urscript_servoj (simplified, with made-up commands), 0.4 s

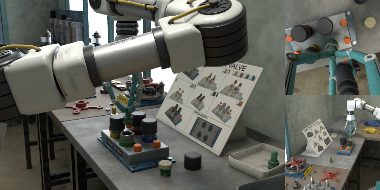R joints 116 33 -76 133 114 -97 -118, 423 -23 147, 0 0 -100, -75 -66 0, 10, tips 0 -11 198, 10 6 199, -10 6 199. Torso joints 201. Camera -18 -870 433, 48 84 -25, 87 -50 0
servoj([2.0322, 0.5703, -1.3296, 2.3193, 1.9951, -1.6962, -2.0548])
rq_move(241)
set_thumb([0.000, -0.011, 0.198])
set_index([0.010, 0.006, 0.199])
set_middle([-0.010, 0.006, 0.199])
set_torso([0.201])

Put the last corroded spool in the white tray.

servoj([2.0326, 0.7057, -1.3388, 2.2175, 1.9742, -1.7651, -2.1797])
rq_move(235)
set_thumb([0.000, 0.007, 0.191])
set_index([-0.015, -0.008, 0.187])
set_middle([0.014, -0.009, 0.186])
set_torso([0.200])
